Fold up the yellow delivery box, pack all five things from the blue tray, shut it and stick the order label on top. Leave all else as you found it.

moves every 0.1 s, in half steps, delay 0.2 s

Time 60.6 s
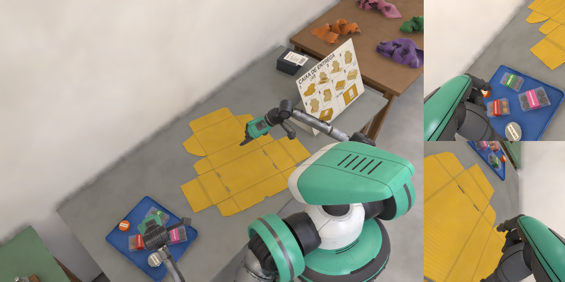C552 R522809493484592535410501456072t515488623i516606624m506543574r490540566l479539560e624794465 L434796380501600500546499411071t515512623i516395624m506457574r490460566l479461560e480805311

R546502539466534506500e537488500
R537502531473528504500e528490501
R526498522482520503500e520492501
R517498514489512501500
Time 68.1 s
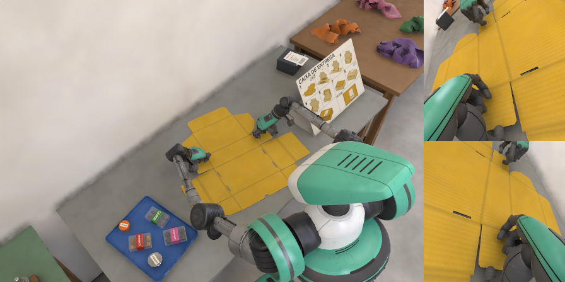C552 R539845525501600500402501480031t514515608i516578608m506544574r490540566l479539559e611790467 L462846484499600499427499431031t516485608i516422608m506456574r490460566l478461560e475792394

R488466480499512544500 L519466508530500468500
R484464476501514545500t504505496 L523466509530500468500
R475468476498508540500 L529472512525500471500
R466478479493498530500t506502498 L535480517521500476500
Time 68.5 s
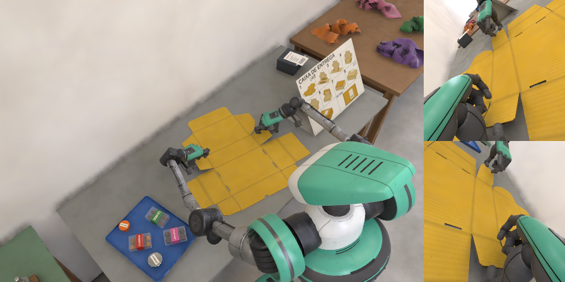C552 R538837523476597501404476487028t513518606i516578608m506544574r490540566l479539559e622796465 L464838485517597517429524433027t516481606i516422608m506456574r490460566l478461560e474795391

R454482487490490521500t501497501 L537482524516498485500t500503501
R444484486490488512500t499495502 L546484526511496491500t498506502
R437494478494494510500t498495502 L558496528508492491500t498506502
R437508472497502510500t498497501 L561508531508490491500
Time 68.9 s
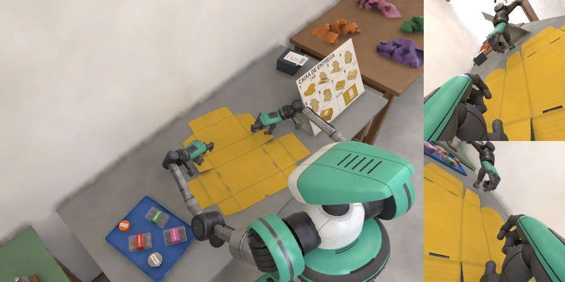C552 R529831519457590494411457486026t518520605i516578608m506544574r490540566l479539559e623801462 L472833490531591529435543437024t518479605i516422608m506456574r490460566l478461560e476799389

R441524471497508513500 L559522532511490491500
R447532473497512516500e487530478 L553532530512490489500t500501500
R462534480500508513500 L540534521511494491500
R476530488501504508500 L525530514507496495500
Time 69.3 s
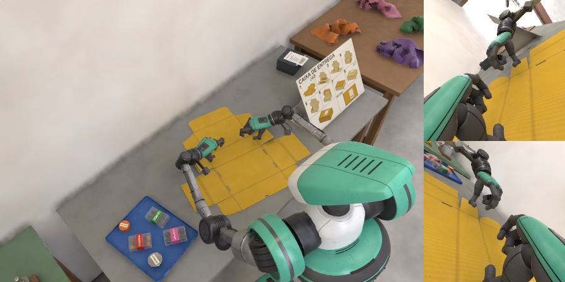C552 R515834513450586492415449489029t516516607i516578608m506544574r490540566l479539559e614803460 L485836496535586537442551436029t516484607i516422608m506456574r490460566l478461560e481806389

R484528491500502506500 L516528509504498498500
R492518494 L507518504
R512480505502496491500 L488480492495504506500
R534448516503492481500 L467446480487508512500
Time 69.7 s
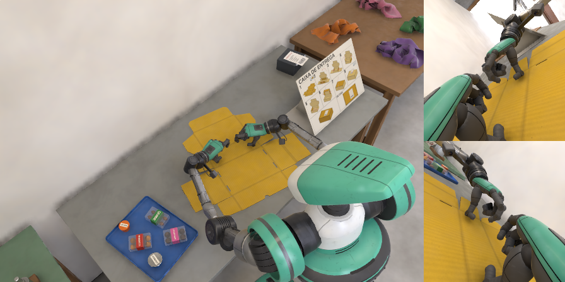C552 R510840511444583494418444492030t516516607i516578608m506544574r490540566l479539559e611806456 L491842499537583542446556437029t516484607i516422608m506456574r490460566l478461560e487809389

R559436524502486476500 L446436465480514517500e449454498
R577446521503480471500 L438446450479520519500e446448499
R592454515505480473500 L435456432482520519500e450460484
R605466506504484477500 L437466417484516518500
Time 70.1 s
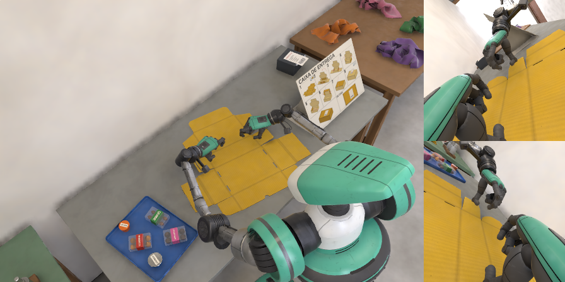C552 R517832513455589492412454486029t516516607i516578608m506544574r490540566l479539559e615801461 L484834495532589533438546436029t516484607i516422608m506456574r490460566l478461560e480804389

R613488494504486483500 L441490405487512515500
R615512485504488483500 L446514397488510514500
R616526483503490484500 L447528395490510512500
R615530482503490487500e585498480 L449532396489510509500
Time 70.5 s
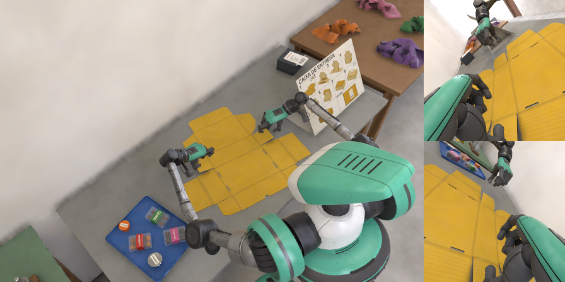C552 R543826514473596492408472472029t516516607i516578608m506544574r490540566l479539559e627796464 L468828475522596518425528441029t516484607i516422608m506456574r490460566l478461560e470799382

R612534482503490487500 L449534399489510509500
R604540486503492487500 L454538409492508509500
R576554494502494491500 L461554435495506506500
R547562500 L473564464
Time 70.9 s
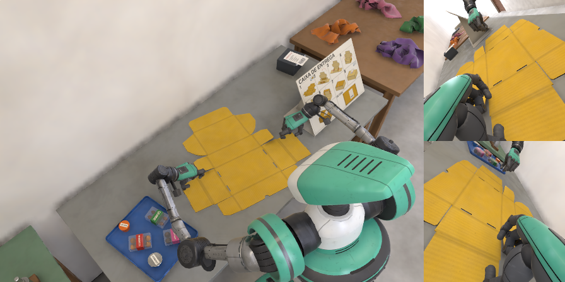C552 R567833511484598494408483466029t516516607i516578608m506544574r490540566l479539559e645796460 L457835452514598510419517444029t516484607i516422608m506456574r490460566l478461560e465801366

R520542504 L485542487
R506514502498500499500 L494514498499500502500
hold
hold
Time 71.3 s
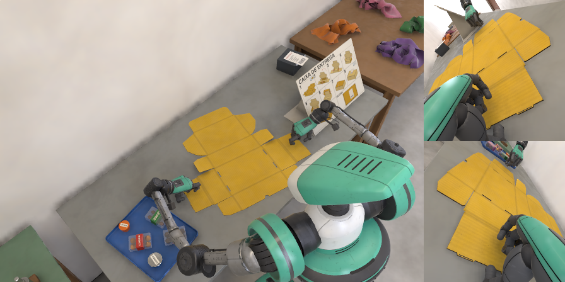C552 R576843511486599494408485464029t516516607i516578608m506544574r490540566l479539559e650797457 L452845445513599508417515446029t516484607i516422608m506456574r490460566l478461560e464802360

hold
R493498502503502500500 L502498507500498500500
R460488519507518504500 L512488539501490498500
R426476534513536506500 L523476575503484497500
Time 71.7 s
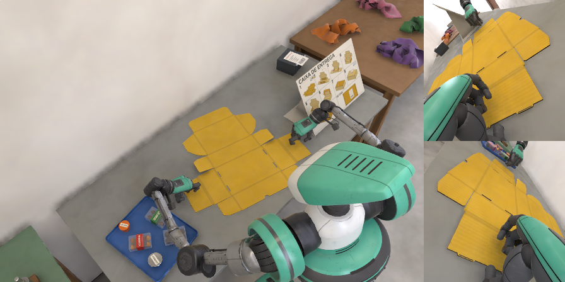C552 R576843511487599494408485464029t516516607i516578608m506544574r490540566l479539559e650797457 L452845445512599508417515446029t516484607i516422608m506456574r490460566l478461560e464802360

R411470543516542509500 L526470593504480495500
R410472541518542510500 L526470593505478494500
R413480541515540510500 L524478589505480494500
R417488539514534512500 L520488585507484495500
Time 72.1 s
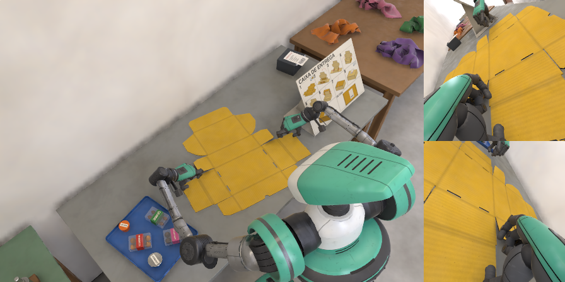C552 R561838519482598507402483486029t516516607i516578608m506544574r490540566l479539559e647798458 L456840461514598511425518436029t516484607i516422608m506456574r490460566l478461560e466802369

R428508536510520513500e454510508 L512510578509490492500
R443528530504508514500 L508526567511496491500
R465522520 L506522539
hold
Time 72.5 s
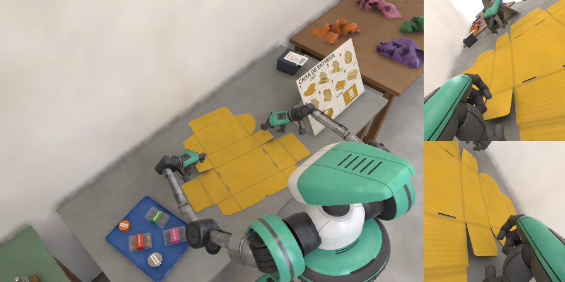C552 R544838527477596518403476504029t516516607i516578608m506544574r490540566l479539559e638800460 L460840479518597517433525430029t516484607i516422608m506456574r490460566l478461560e471799382

L498500499
R503498497502500501500
hold
L500500500
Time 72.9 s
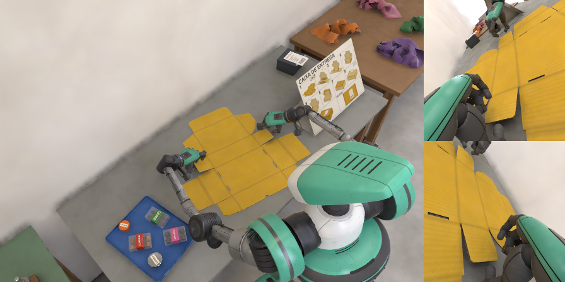C552 R541840529474595518404473505029t516516607i516578608m506544574r490540566l479539559e633801460 L460842483519596519433527431029t516484607i516422608m506456574r490460566l478461560e473798387

hold
hold
hold
R500498500
hold
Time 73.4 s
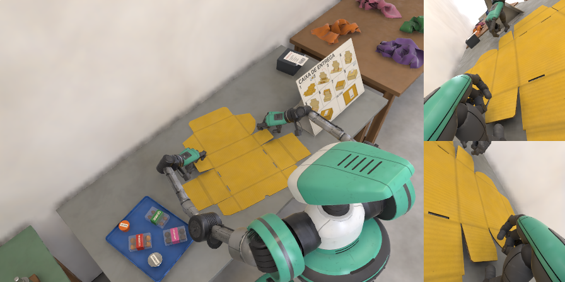C552 R541840529474595519404473505029t516516607i516578608m506544574r490540566l479539559e633802460 L460842483519596519433527431029t516484607i516422608m506456574r490460566l478461560e473798387

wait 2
R498514499 L504514501
R494526498 L507528504
R490524494 L513526506
R484514491 L516512509
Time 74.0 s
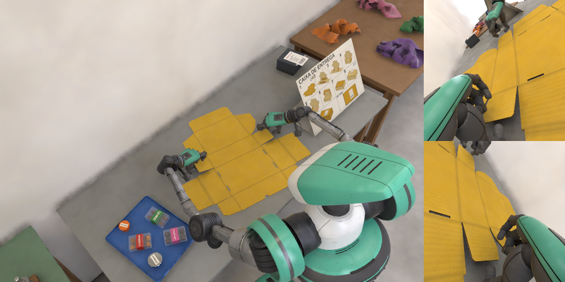C552 R541842529474595519404473505029t516516607i516578608m506544574r490540566l479539559e633802460 L461844483519596519433527431029t516484607i516422608m506456574r490460566l478461560e473798387

R482504490 L518502510
R481494489 L521494510
R482480490 L519480508
R484468491500500503500 L515468507503500497500
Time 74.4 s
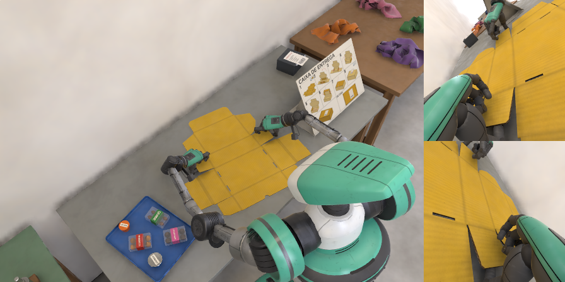C552 R537844527474595519404473505030t516516607i516578608m506544574r490540566l479539559e631803459 L464846485519596519433527431029t516484607i516422608m506456574r490460566l478461560e475799389

R485460490499498507500 L516460509508500494500
R480458486498496514500 L522458511511498491500
R467458480493492520500 L531458516513496488500e500512487
R457464474488486521500 L543464521514496486500
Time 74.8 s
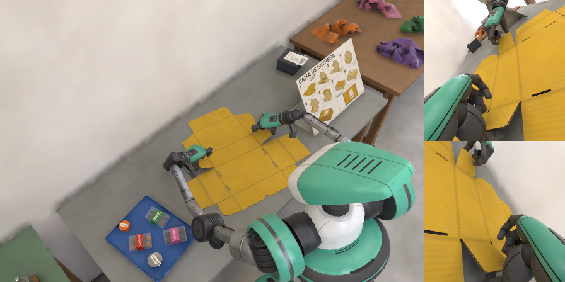C552 R533838525470594518405469504030t516516607i516578608m506544574r490540566l479539559e630803460 L468839487522595523434532432030t516484607i516422608m506456574r490460566l478461560e475800388

R448478469484480518500 L552480528514496486500
R440496465483478517500t501500500 L558496531513494488500
R439514464486480517500 L561514533513494488500
R439528461489484519500 L562526532513494488500t502493498
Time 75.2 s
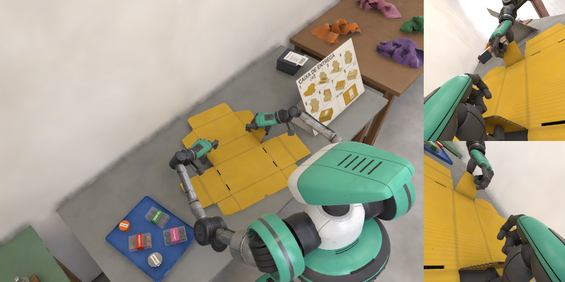C552 R525831520457590507410457498031t514515607i516578608m506544574r490541567l479539559e625804460 L476833492529590532439543433031t515486607i516422608m506456574r490459567l478461560e477804386

R460534473494492513500t503504498r500499499 L543536521511496491500t501496499r500501499
R475532484498498509500 L527532515508498494500
R483530489499500504500 L518530510505498497500
R490522494 L509520505t500501500
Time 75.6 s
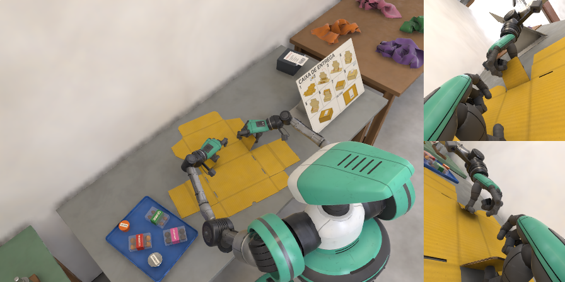C552 R512837512447584494416446491029t517517607i516578608m506544574r490540566l479539559e613806458 L489839498535584541446554436028t516483607i516422608m506456575r490460566l478461560e484809387

R509486505501500493500 L490484494493502505500
R530450517501498483500 L467446483485504511500t500502500
R553436530505494475500t500499500e534454537 L447436470483506517500
R571444531506490474500t499499500e534448537 L434446457480510520500
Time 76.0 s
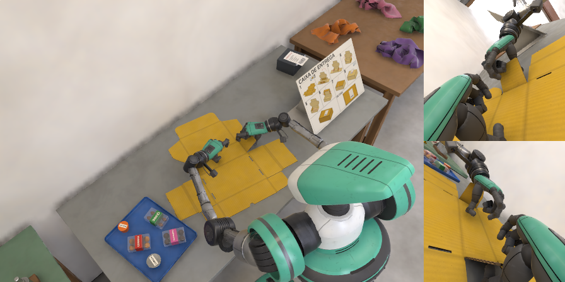C552 R513837512449586494415448490028t517518606i516578608m506544574r490540566l479539559e612806457 L488839498534586539445552435029t516483607i516422608m506456575r490460566l478461560e485810388

R590454521506488474500 L432454437482512521500
R603464509507488477500t499499500 L437464420486512520500
R610488497507488480500 L443490404487512515500
R615510488504486483500 L448512398487514512500
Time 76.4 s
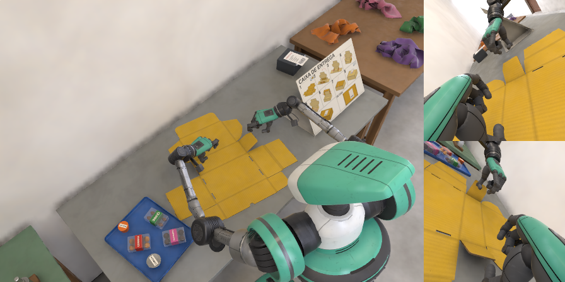C552 R530826518466594496408466481029t517517607i516578608m506544574r490540566l479539559e620797464 L474828487522594526434534433029t516484607i516422608m506456575r490460566l478461560e475802385

R616524483502484486500 L450526395488516511500
R615530482500484484500 L450532395488516508500e470498433
R612534482500484484500 L451534398488516508500e473494435
R605538484500486487500 L454538406489514507500
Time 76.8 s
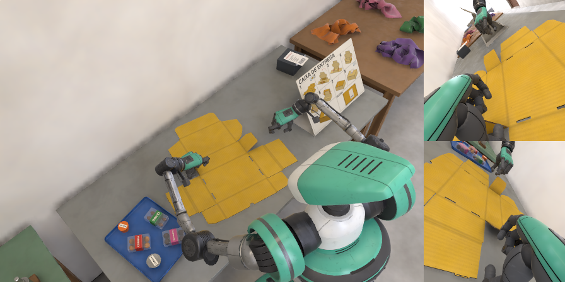C552 R555829515478598496407478471029t516517607i516578608m506544574r490540566l479539559e636796463 L462831464515598516424522439029t516484607i516422608m506456575r490460566l478461560e468802372

R579552494499490492500 L463552432493510505500
R551564502e513504490 L473564461
R523546504500498497500e503502497 L485546484497502500500
hold
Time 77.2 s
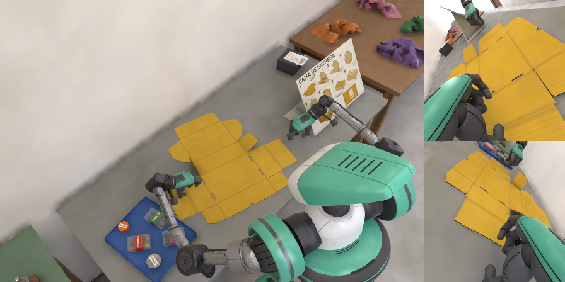C552 R575839513486599495408486463029t516517607i516578608m506544574r490540566l479539559e648796459 L453840447512599509418514444029t516484607i516422608m506456575r490460566l478461560e464801360

hold
L501498498
hold
hold
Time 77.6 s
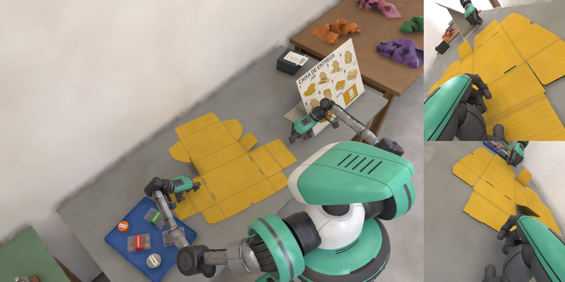C552 R577843514487599495408487463029t516517607i516578608m506544574r490540566l479539559e648796458 L452845446512599508418514444029t516484607i516422608m506456575r490460566l478461560e464802360

R454482498497506503500 L502508501494500510500
R410462495496514507500 L506518502487500518500
R391454492497516510500 L504518501490500515500
R392456492498516512500 L503516500494500510500
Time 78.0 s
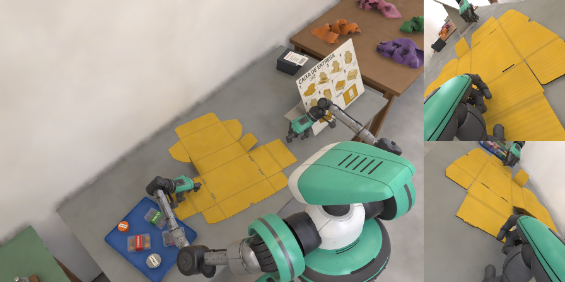C552 R570840513485599495407485466029t516517607i516578608m506544574r490540566l479539559e647796459 L452846445507600504418508444029t516484607i516422608m506456575r490460566l478461560e464802359

R395464497498514512500 L503514500
R400472504498514512500 L503512500499500502500
R406490512497512513500
R411504519497510516500
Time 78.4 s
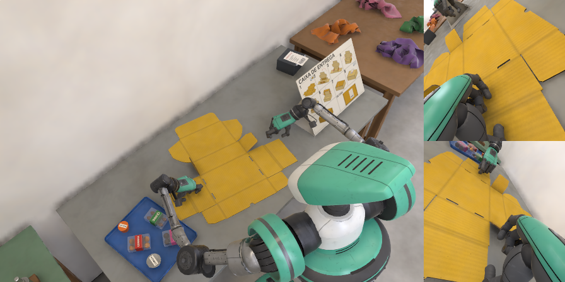C552 R547831512477597494406477477029t516517607i516578608m506544574r490540566l479539559e636798461 L452848445500600500417500444029t516484607i516422607m506456575r490460566l478461560e464802360

R415514522499510517500
R424520522500508516500
R443528512498506512500
R460532498499504507500
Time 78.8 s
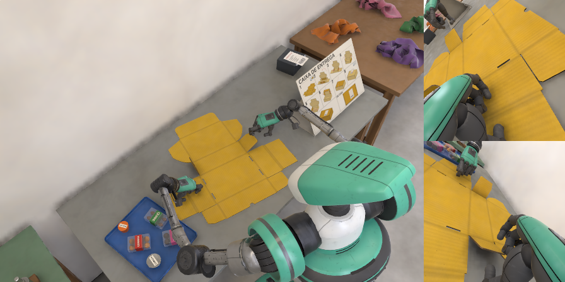C552 R527832516466594494407466485029t516517607i516578608m506544574r490540566l479539559e621799463 L452849445500600500417500444029t516484607i516422607m506456575r490460566l478461560e464802360

R467528490500502506500
R469518487500500506500e488506495
R481510492
R494504498
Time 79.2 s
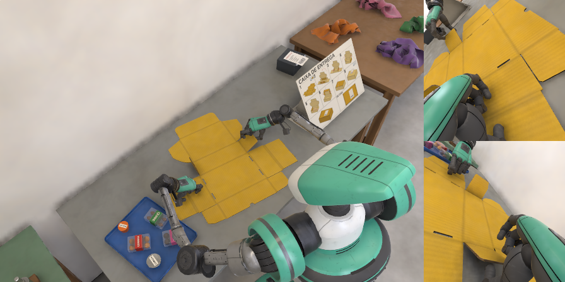C552 R518838515461592494409460487029t516517607i516578608m506544574r490540566l479539559e612800461 L452849445500600500417500444029t516484607i516422607m506456575r490460566l478461560e464802360

hold
R500500500 Li500499501
hold
Li499499502
hold
R499502502
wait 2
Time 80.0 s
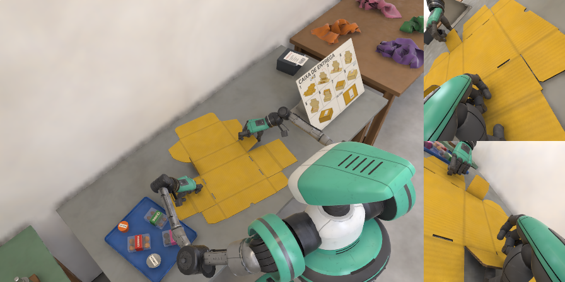C552 R516838514460591494410459487029t516517607i516578608m506544574r490540566l479539559e612801461 L452848445500600500417500444029t516484607i516423607m506456575r490460566l478461560e464802360

hold
R482482493
R465464483500500503500 Li499498502
R448464474499500507500 Lt499501501
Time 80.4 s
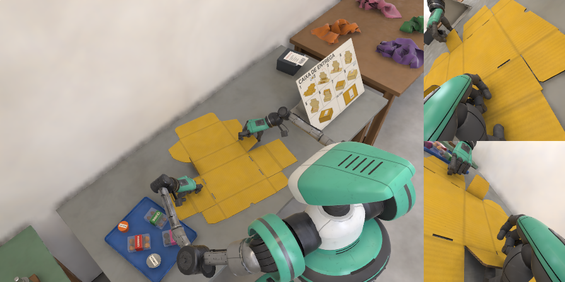C552 R516838514460591494410460487029t516517607i516578608m506544574r490540566l479539559e612800461 L452848445500600500417500444029t516484607i516423607m506456575r490460566l478461560e464802360

R441478468499500510500
R435500466498500514500 L500512500
R436522467497500519500
R450536473497500516500 Li499497501
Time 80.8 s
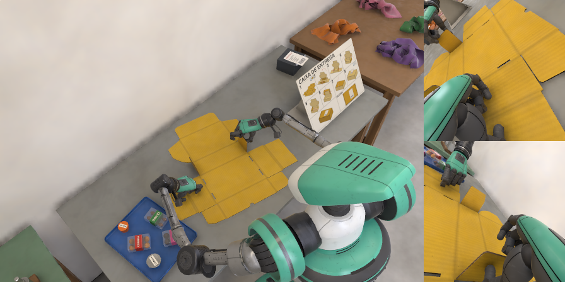C552 R505832508455589494412454487030t516516607i516578608m506544575r490540566l479539559e608801460 L453848446500600500417500444029t516484607i516423608m506456575r490460566l478461560e464802360

R466538481498500512500
R476534488 Li499496501
R487526494
R505490507501500493500t500499500
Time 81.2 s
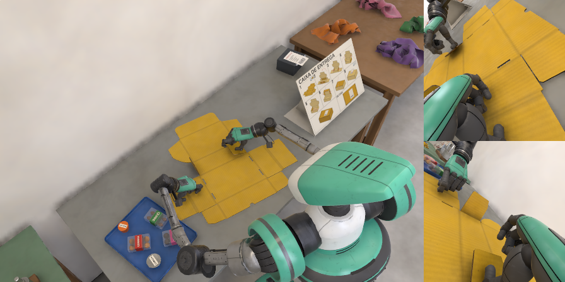C552 R495837503446584492417446487030t516516607i516578608m506544574r490540566l479539559e600804455 L453848446500600500417500444029t516484607i516423607m506456575r490460566l478461560e464802360

R525458516503500484500 Lt500501500
R546444526504500480500
R562450529502498476500 L502508501t500501500i499497502
R578456522502490476500e550464534 L501482511500498497500
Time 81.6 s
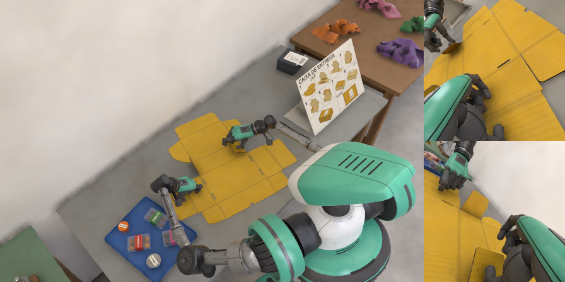C552 R496836503451587493414450487030t516516607i516578608m506544574r490540566l479539559e602803457 L452848445500600500417500444029t516484607i516422607m506456575r490460566l478461560e464802360

R591460514504484477500 L502452525504496493500
R600478506505482478500 L504426548514490483500i500500499
R605498497505484478500 L510418566522486474500i500502499
R606514493505488478500 L511422580525482471500t500499500i501502499
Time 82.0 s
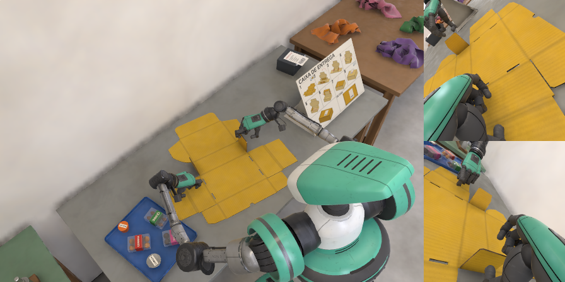C552 R513826508467594494408466480030t516516607i516578608m506544574r490540566l479539559e613796464 L453844448502600501418502443031t516484607i515420609m506456575r490460566l478461560e464801362

R606524493505490478500 L507438590525478471500i500502499
R607526494505490478500 L503468602524474475500
R607526494505488478500 L500496602518474481500
R606528493505488478500 L500506565511482491500
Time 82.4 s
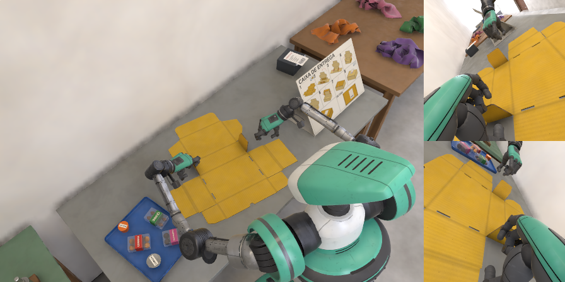C552 R540829507485599497406484469030t516516607i516578608m506544574r490540566l479539559e628796464 L455827469523595522432532434029t516484607i516422608m506456575r490460566l478461560e466799373

R600526493504490480500e563486491
R563514493502494488500
R521504497501498496500
hold
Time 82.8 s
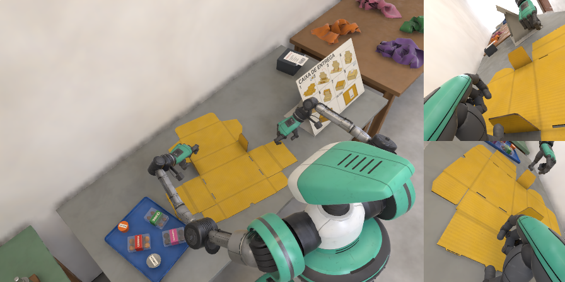C552 R562835506500600500407500463030t516516607i516578608m506544574r490540566l479539559e643794462 L455827481526592530442540429029t516484607i516422607m506456575r490460566l478461560e470798382

L499502502
hold
L503502500501500498500
L509522502504502498500
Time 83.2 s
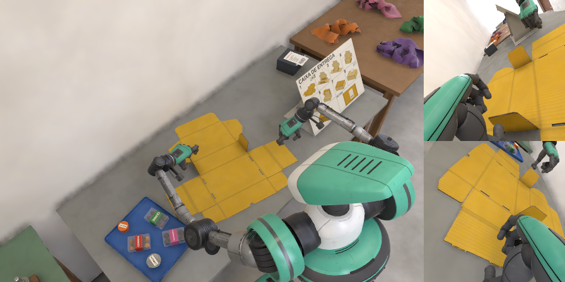C552 R563835506500600500407500462030t516516607i516578608m506544574r490540566l479539559e644794462 L455827481526592531442540429029t516484607i516422607m506456575r490460566l478461560e470799381

L513542506505502497500
L519544508507502495500
L521534510504502495500
L522518511
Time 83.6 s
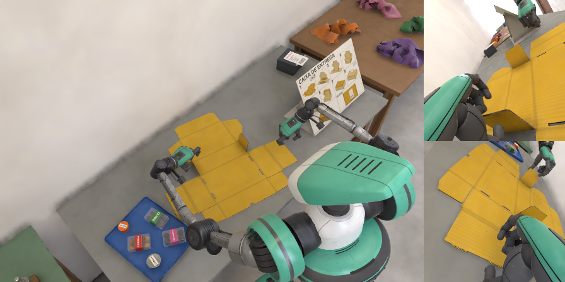C552 R563835506500600500407500462030t516516607i516578608m506544574r490540566l479539559e644794462 L457833482528590533442543431029t516484607i516422607m506456575r490460566l478461560e471800382

L525508511500500500500
L528508513r500500502
L530508515t501500500r500500502
L530510515
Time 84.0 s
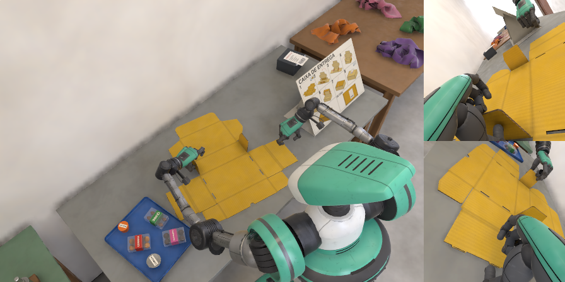C552 R563835506500600501407500462030t516516607i516578608m506544574r490540566l479539559e644794462 L462835484529589535442545432030t515484607i516422607m506456575r490460565l478461560e474802383

L528510513
L528510513m501502499
L530510515t502499499
L530510515
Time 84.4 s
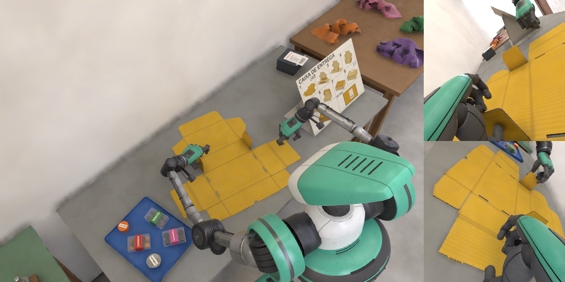C552 R563835506500600500407500462030t516516607i516578608m506544574r490540566l479539559e644794462 L467835487529589534442545432031t515485607i516422607m506455575r490460566l478461560e475804383

L527510515t502498499m500503498e504504501
L518510510r499500502e503502500
hold
L503508500
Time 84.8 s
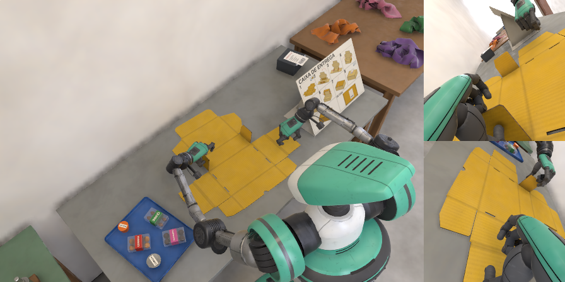C552 R563835506500600500407500462030t516516607i516578608m506544574r490540566l479539559e644794462 L472835490529590534441545432031t516485607i516422607m506455576r490460566l478461560e477805384

Lm500504497
R501502496499498502500 Lt502497499
R504516467495486506500 Lm500504496
R506532437492472512500 Lr501499502
R508538426493468515500 Lm500504496
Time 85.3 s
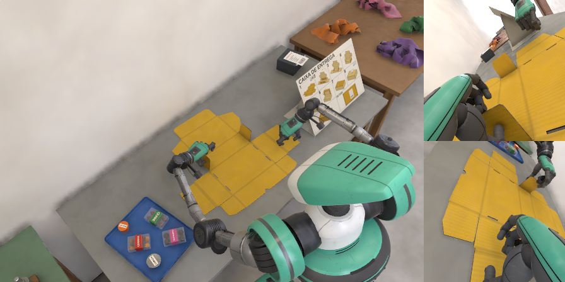C552 R563835506500600500408500462030t516516607i516578608m506544574r490540566l479539559e644794462 L473835490529589534441545432031t516485607i516422607m506456575r489460566l478461560e477805384

R507538433493470515500
R503536456492480509500
R498530480 Lt501496498m501503497r500500503
R497518495499498502500
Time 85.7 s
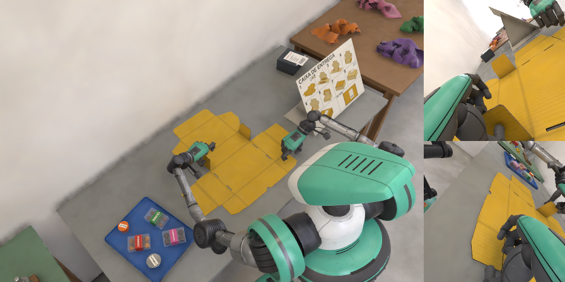C552 R564843490490599493420488441030t516516607i516578608m506544574r490540566l479539559e649798457 L473835490529589534441545432030t517485607i516422607m506457574r491460565l478461560e477805384

Lt500496498
Lm500502498r499500503
hold
Rt500501500
Lt499497497m500502499
hold
